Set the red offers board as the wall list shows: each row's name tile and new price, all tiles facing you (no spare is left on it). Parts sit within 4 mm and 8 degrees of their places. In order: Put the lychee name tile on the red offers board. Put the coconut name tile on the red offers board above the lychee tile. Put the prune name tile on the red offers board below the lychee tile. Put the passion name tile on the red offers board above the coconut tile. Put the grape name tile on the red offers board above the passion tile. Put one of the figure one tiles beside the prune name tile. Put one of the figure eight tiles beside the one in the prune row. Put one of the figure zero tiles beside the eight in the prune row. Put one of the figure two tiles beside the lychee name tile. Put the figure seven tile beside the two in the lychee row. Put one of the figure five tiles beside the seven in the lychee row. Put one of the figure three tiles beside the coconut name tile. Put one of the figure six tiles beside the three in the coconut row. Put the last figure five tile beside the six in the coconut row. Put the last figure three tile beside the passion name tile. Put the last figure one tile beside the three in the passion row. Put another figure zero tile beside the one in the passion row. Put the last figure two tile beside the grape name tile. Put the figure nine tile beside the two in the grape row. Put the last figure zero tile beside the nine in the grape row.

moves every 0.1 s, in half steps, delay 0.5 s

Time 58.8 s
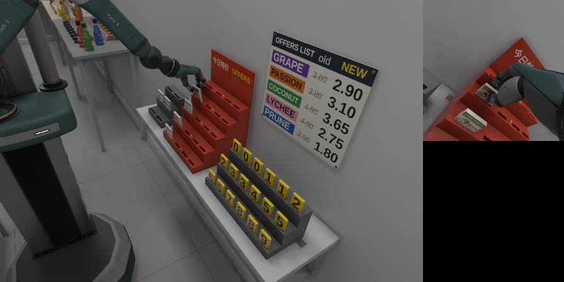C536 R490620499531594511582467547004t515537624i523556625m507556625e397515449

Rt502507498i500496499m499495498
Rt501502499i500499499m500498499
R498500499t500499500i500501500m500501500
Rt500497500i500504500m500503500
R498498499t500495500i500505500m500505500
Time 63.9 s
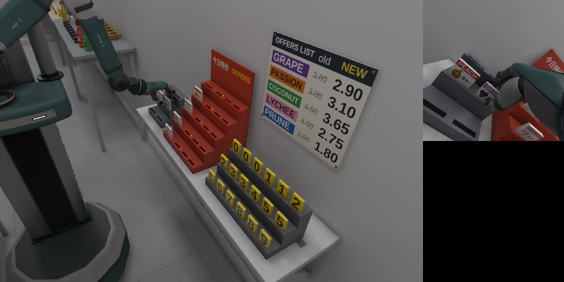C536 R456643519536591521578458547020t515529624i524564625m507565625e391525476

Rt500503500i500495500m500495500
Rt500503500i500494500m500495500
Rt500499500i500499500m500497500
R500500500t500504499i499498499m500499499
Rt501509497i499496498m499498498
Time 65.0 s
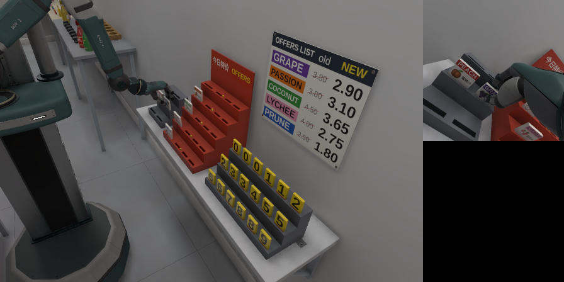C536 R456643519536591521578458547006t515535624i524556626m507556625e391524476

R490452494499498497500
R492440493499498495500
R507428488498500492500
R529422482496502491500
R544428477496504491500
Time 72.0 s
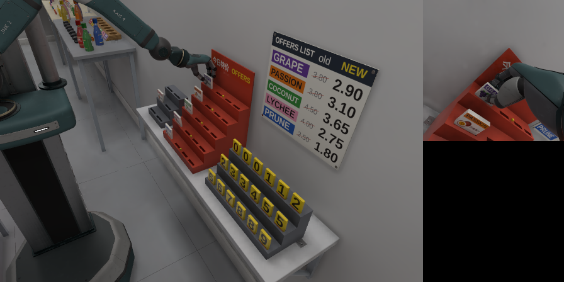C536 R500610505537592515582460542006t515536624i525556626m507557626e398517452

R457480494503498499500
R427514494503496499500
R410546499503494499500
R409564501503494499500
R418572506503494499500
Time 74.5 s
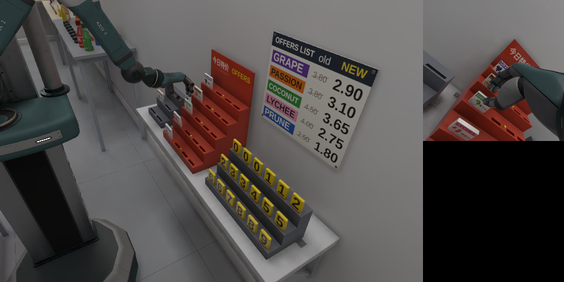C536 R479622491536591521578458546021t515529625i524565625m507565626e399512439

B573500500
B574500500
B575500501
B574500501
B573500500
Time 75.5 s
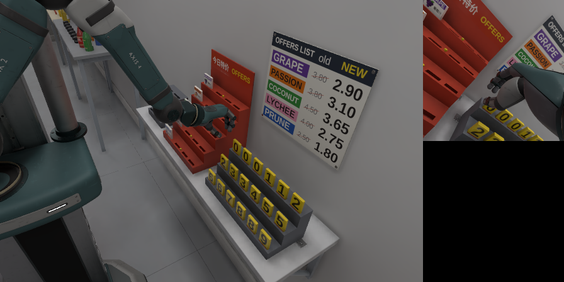C536 R516622430536591522578458547021t515529625i524565625m507565626e436512378

B550500500
B544500500
B537500500
B530500500
B523500500
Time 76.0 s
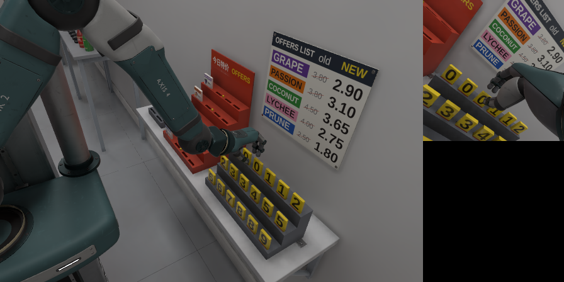C536 R534622400536591522578458546021t515529625i524565625m507565626e454512348

B516500500
B509500500
hold
hold
hold
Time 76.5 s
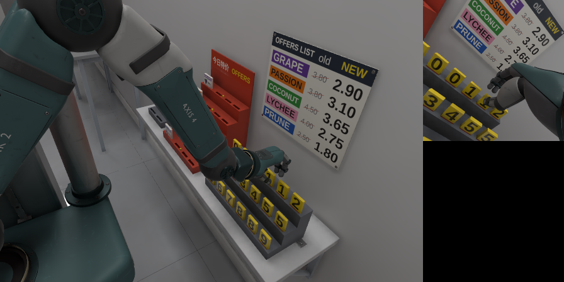C536 R545622381536591522578458546021t515529625i524565625m507565626e465512329

hold
R502500501
R511506509
R522514518
R522526518
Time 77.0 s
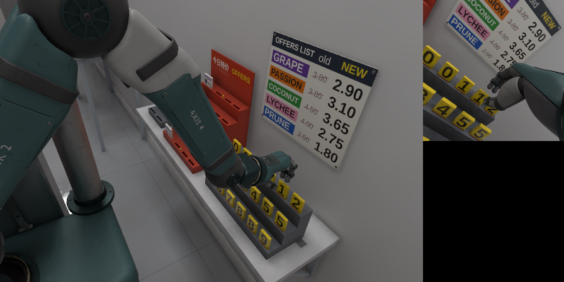C536 R547622377536591522578458547021t515529625i524565625m507565626e467512325

R516536512
R509538505
R502534501
R498522499
hold
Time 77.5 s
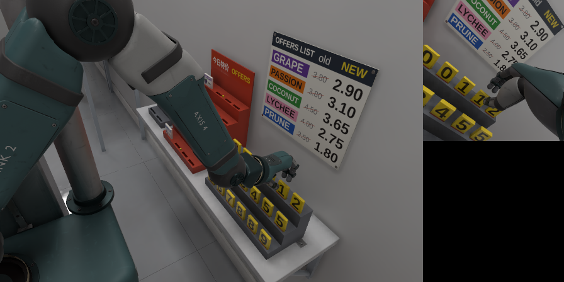C536 R550624379536591522578458547021t515529625i524565625m507565626e469514326

R500500500
hold
Rt501507500i500495500m500494500
hold
Rt500507500i500495500m500494500
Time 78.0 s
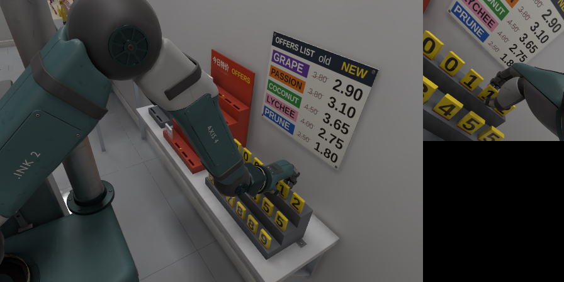C536 R552632381536591522578458547021t515529625i524565625m507565626e475520330

Rt500506500i500495500m500494500
Rt500506500i500495500m500494500
Rt500501499i500495500m500499499
Rt500506498i500499499m499498498
Rt501510496i499498498m499496497
R500498500t501514496i499497498m499494498
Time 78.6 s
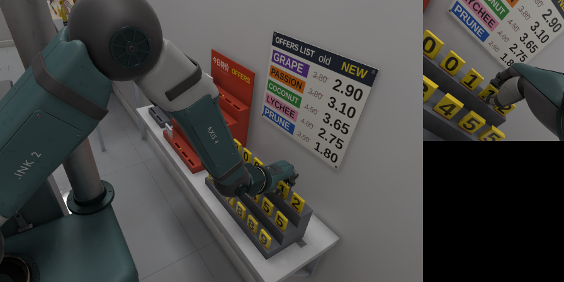C536 R552632381536591522578458547010t515535625i524560625m507559626e475520330

R498484499t501512496
R497470498
R488466493i499495498m500494497
R477468491504502500500
R463466499509500501500
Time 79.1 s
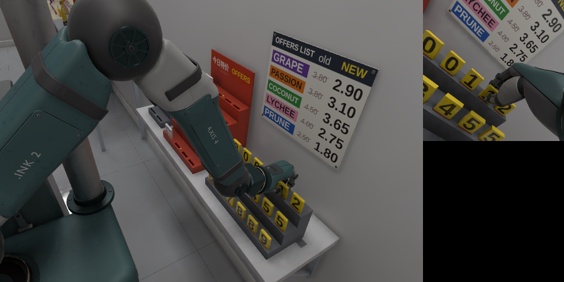C536 R552632381536591522578458547006t515537625i524558625m506557625e475520330

R451462513512498500500
R451452536516496500500
R459448555515494502500
R475462555512494503500
R487480546509496501500
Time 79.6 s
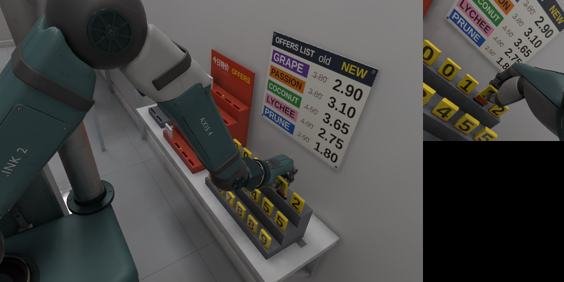C536 R550626379536590523578457546004t515538624i523557625m507556625e471515327

R497494526
R498498511
R499498502500500500500
hold
hold
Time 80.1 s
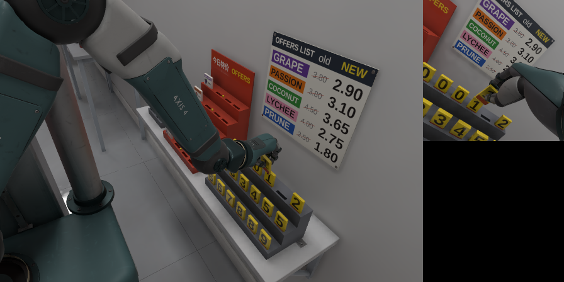C536 R539614389534587535577453543004t515537625i523557625m507556625e462509327

B495500500
B486500500
B474500500
B464500500
B455500500
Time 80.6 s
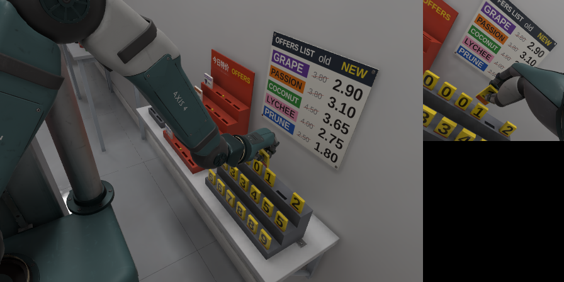C536 R539613392534587537576452543004t515537625i523557625m507556625e461509328

B447500500
B440500500
B435500500
B432500500
R500500500 B430500500
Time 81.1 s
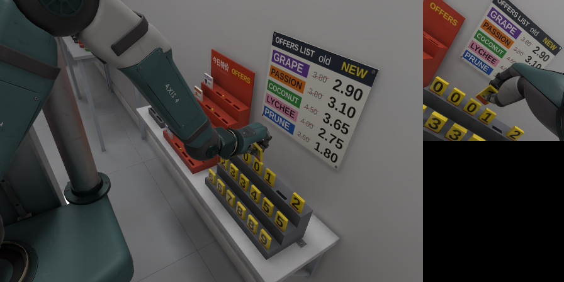C536 R534613401534587537576452543004t515537625i523557625m507556625e456509336

B430500500
B431500500
B435500500
Ri500497499m499496498 B440500500
B446500500
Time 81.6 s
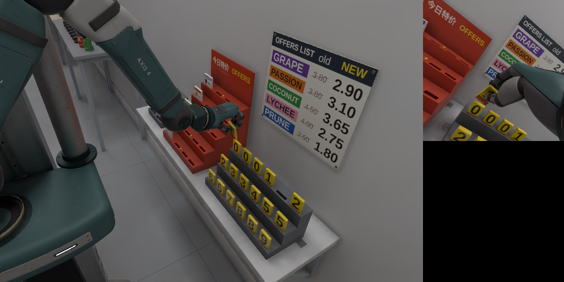C536 R517613428534587537576452543004t515537625i523557625m507556625e440509363

B454500500
B463500500
B473500500
B483500500
hold
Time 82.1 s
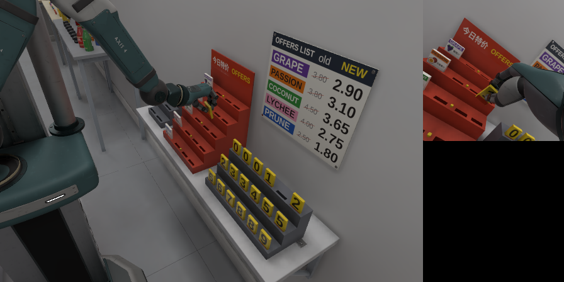C536 R499614458534587537576452543004t515537624i524557625m507556625e422509393

hold
hold
hold
hold
hold
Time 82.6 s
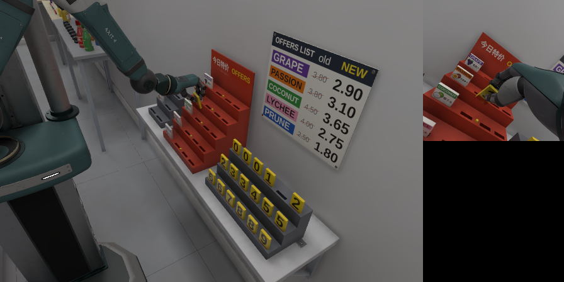C536 R490614473534587536576452543004t515538624i524557625m506556625e413509408

hold
hold
R498502499
R491510495
R484522491501500498500
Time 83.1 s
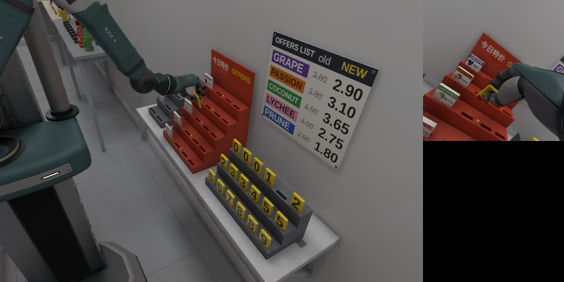C536 R490614473534587537576452543004t515538624i524557625m506556625e413509408

R471538486501498498500
R461552480501498498500t500511496i499496499m500496499
R451564476500498496500
R448572474500496496500
R444576472502496497500
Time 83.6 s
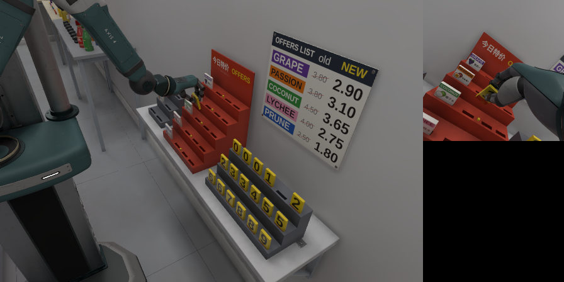C536 R489615472534587537576452543004t515538624i524557625m506556625e413509409

R446576473502498497500
R458572478502498497500
R470568485
R485554494501498498500
R496538500
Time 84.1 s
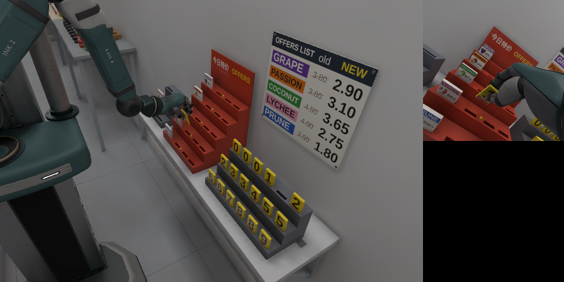C536 R478630467536585538574449544004t515538624i524557625m506557626e418515413

R502518501
R501506498
hold
hold
R500500500
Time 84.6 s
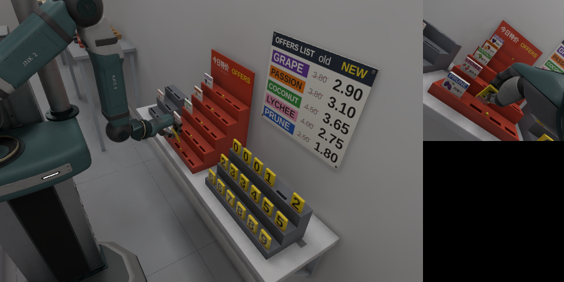C536 R470647462537584540572447545004t515538624i524557625m506557626e427529422

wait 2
R498506499502500497500
R497512498504500493500
R495514497
R495510497502500497500
R495504497
R493504496
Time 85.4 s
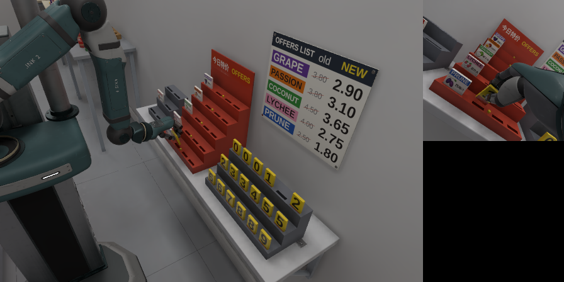C536 R470649462538584540572446545004t515538624i524557625m506557626e429532423

R491504495498500499500
R493502496497498501500
R499500497494500506500
R505498499493502512500
R507498500490502517500
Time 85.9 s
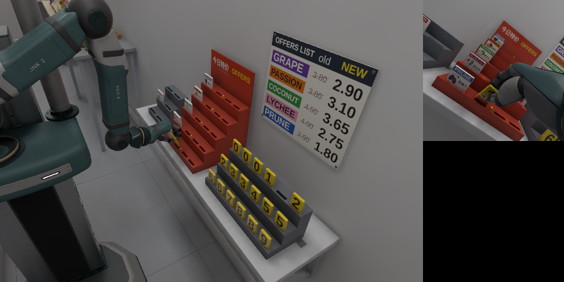C536 R469651462540581542570443544004t515538624i524557625m506557626e431537425

R511498502487502518500
R511500504485502521500
R512502507483500520500
R510506510484496512500
R506508510487494502500
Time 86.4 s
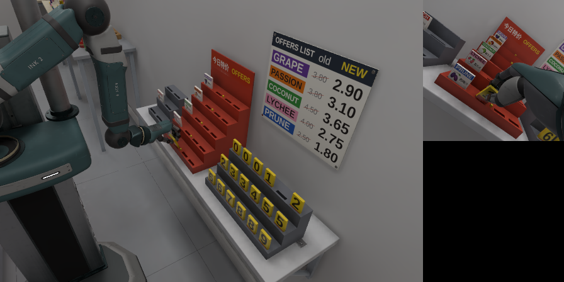C536 R468652461536585538573449546004t515538624i524557625m506557626e430535424

R504510509493492492500
R500512507498492483500
R500508504501494487500
R501502503501498494500t499510497i498494498m500495498
hold
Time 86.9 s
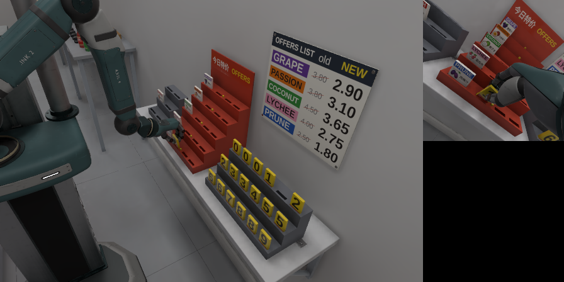C536 R471653462523594526578466552004t515538624i524557625m506556626e426527421

hold
R499500502t500505499i500497499m500498499
R497500501t501500500i501500500m499500500
Rt500498500i501502500m500502500
R498498499t500496500i500504500m500504500
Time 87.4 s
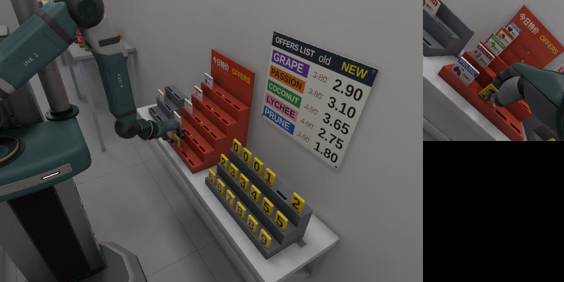C536 R471655463530592526573460556004t515538624i523559625m506557626e427530423

R498488499t499492500i500507500m500508500
R498474499t500492500m500507500
R499464495t500495500i500502500m500504500
R502462489501502498500
R507474467501506498500
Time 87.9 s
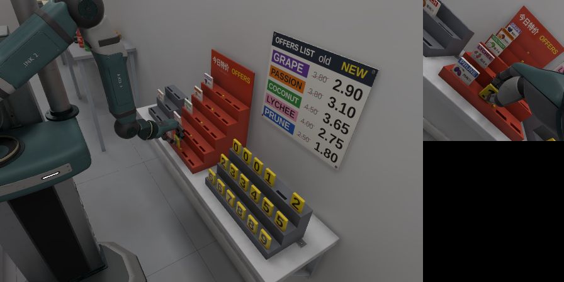C536 R471655464530592526573460556007t516537624i524560626m506558626e427530423

R513486445499510497500
R522490434498512496500
R531490435499514495500
R532492449499512497500
R526492467499508497500
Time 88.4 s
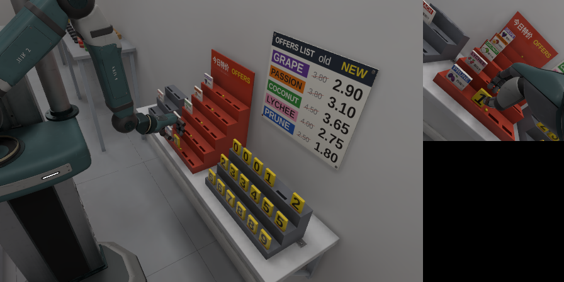C536 R471647462530591527573460555021t515529624i524565626m506565626e424525420

R516494484
R507498492500502500500
hold
hold
hold
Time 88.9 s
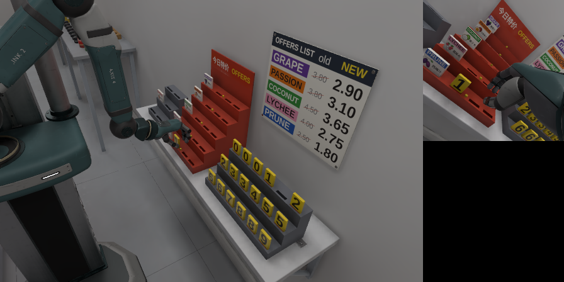C536 R478645447536591522577458548021t515529624i524565625m506565626e427522412

B506500500
B516500500
B529500500
B540500500
B549500500
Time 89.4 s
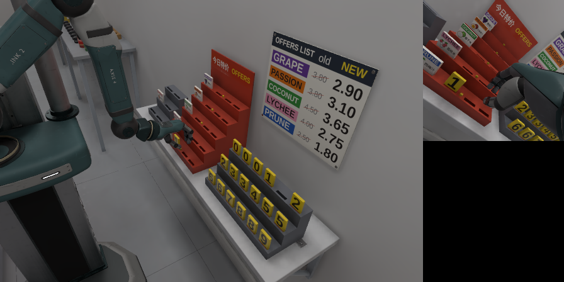C536 R479644446536591522578458547021t515529624i524565625m506565626e427522411

B556500500
B562500500
B567500500
B569500500
B568500500
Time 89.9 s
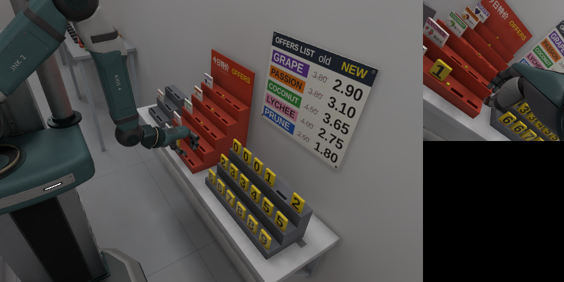C536 R486645435536591521578458547021t515529624i524565625m506565626e433522402

B565500500
B560500500
B553500500
B545500500
B535500500
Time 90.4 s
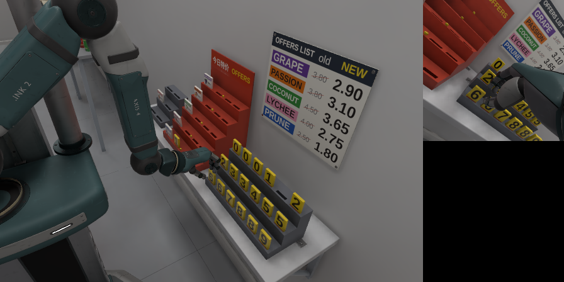C536 R503645405536591522578458547021t515529624i524565625m506565626e450522373

B524500500
B512500500
hold
hold
hold
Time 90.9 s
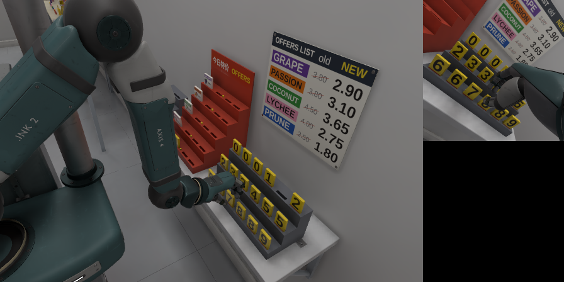C536 R518645381536591522578458547021t515529624i524565625m506565626e465522348

hold
hold
hold
R514506508
R526514515
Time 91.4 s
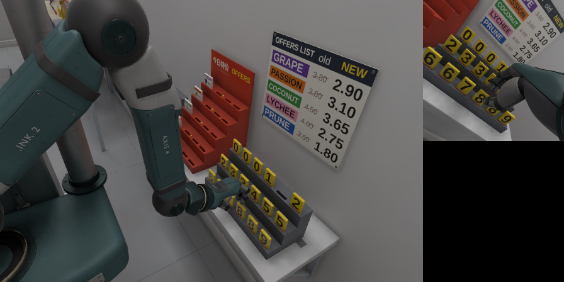C536 R520645378536591521578458547021t515529624i524565625m506565626e469522342

R526528515
R517536510
R509538505
R503534502
R500522500
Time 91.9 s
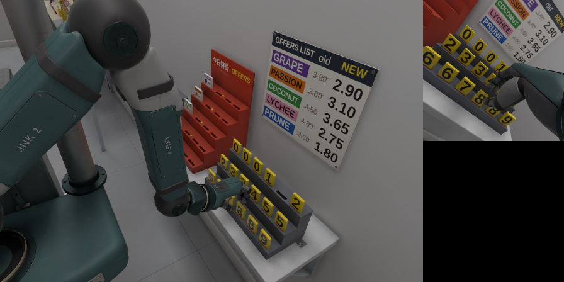C536 R522645378536591522578458547021t515529624i524565625m506565626e469522343

R498508499
R498500499
hold
Rt500506500i500495500m500494499
hold
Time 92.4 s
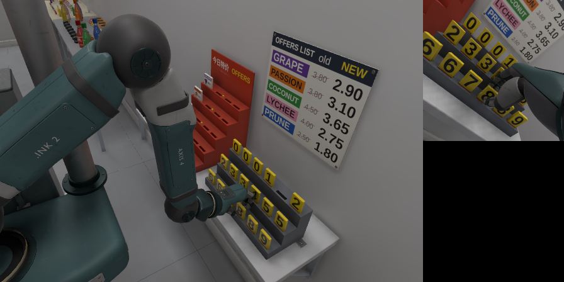C536 R525654381536591521578458547021t515529624i524565625m506565626e475530346

Rt500506500i500494500m500494500
Rt500505500i500494500m500495500
Rt500505500i500494500m500495500
Rt499500500i500494500m500494500
Rt500504499i499498499m500499499
Rt501508497i499497498m500498498
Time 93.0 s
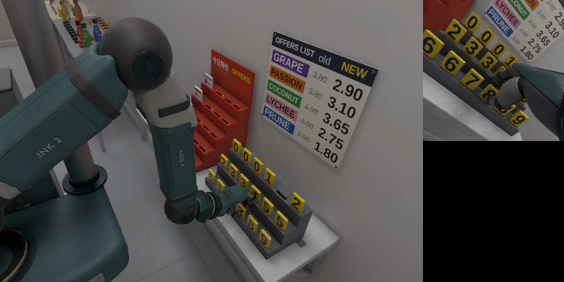C536 R525655380536591522578458547013t515533625i524561626m506561625e475531346

Rt501513495i499497497m499497497
Rt501512496i499496498
R500496500i499495499m499495498
R500484500i499494499
R497472498
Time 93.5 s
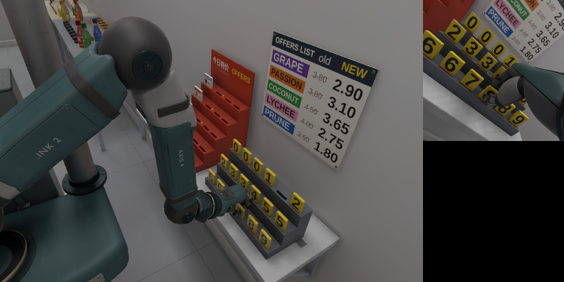C536 R525654380536591522578458547006t515534625i524556626m507556626e475531346

R490466494503500499500
R480468491504502500500
R465466496509500501500
R452462507512498500500
R452454530516496500500
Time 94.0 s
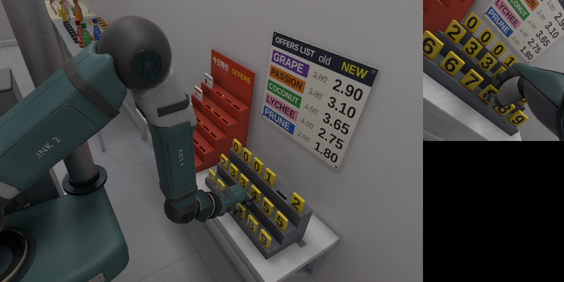C536 R525653380536591521578458547004t515537624i524556626m506557625e474530346

R462448550516494500500
R477460551513492501500
R489478542508494502500
R498492524
hold
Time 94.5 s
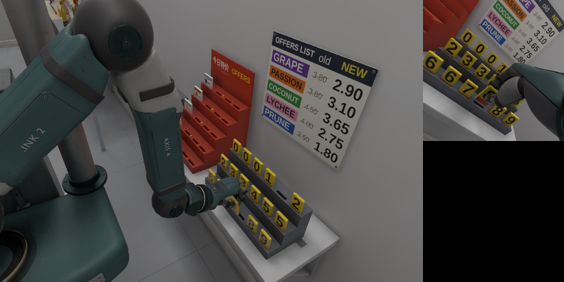C536 R518644380536589526578455544004t515537624i524556626m506556625e469523344

hold
hold
B497500500
B488500500
B475500500
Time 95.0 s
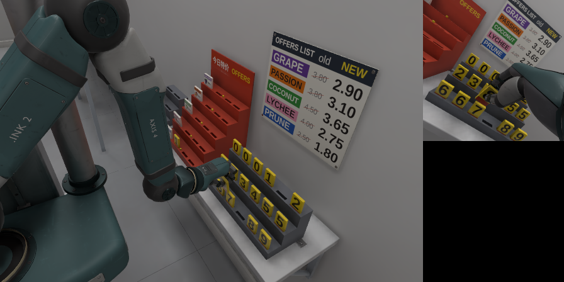C536 R513636391534587536576452543004t515537624i524556626m506556625e462518346

R498500503501500498500 B463500500
B452500500
R500500500500500500500 B444500500
B437500500
B434500500
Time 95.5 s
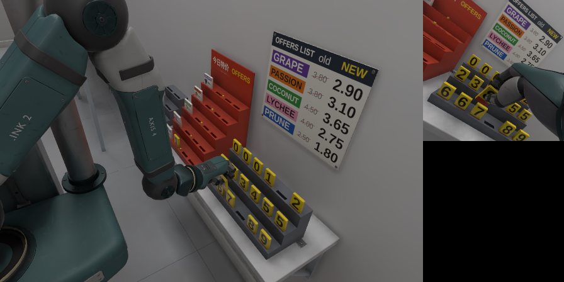C536 R511636393534587537576452543004t515537624i524556626m506556625e461518347

B434500500
B438500500
B443500500
B451500500
R498500499 B462500500
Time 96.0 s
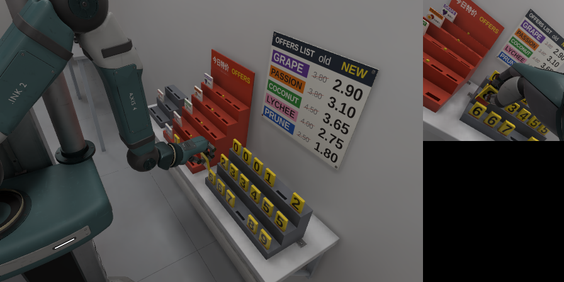C536 R497636417534586537576452543004t515537624i524556626m506556625e448518369

B474500500
B487500500
hold
R501500498
hold
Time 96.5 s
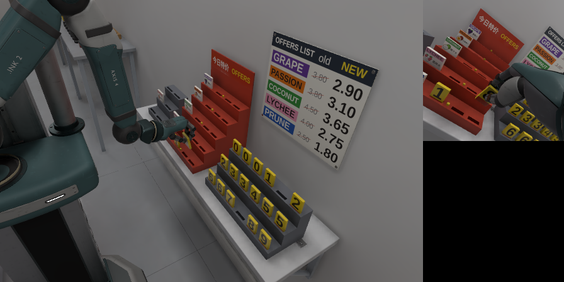C536 R481636443534586537576452543004t515537624i524556626m506556625e432518396

hold
R499510502501500498500
R499524502505500496500
R497538505507500492500
R496548507508498491500
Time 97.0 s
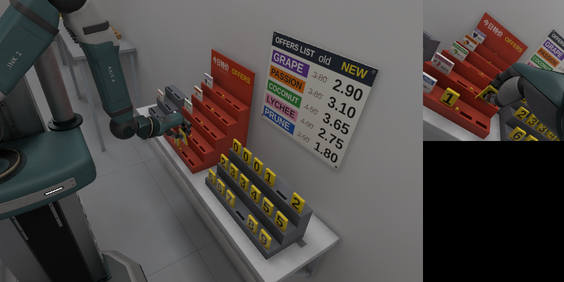C536 R479636447534586537576452543004t515537624i524556626m506556625e428518402

R495548504509498492500
R495542504509500492500
R496532502
R497522501
R497514498
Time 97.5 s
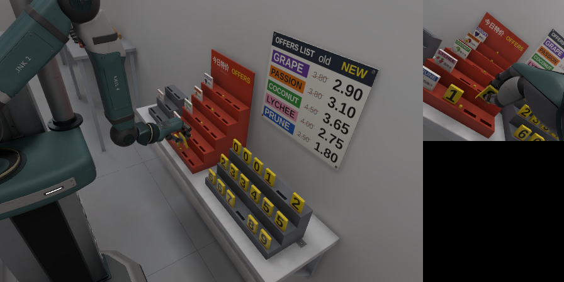C536 R479642448537584540574448542004t515537624i524556626m506556625e432523405

R495508497
R495506497
R493504496i499494498m500496499
R491502495
R493502496498500499500
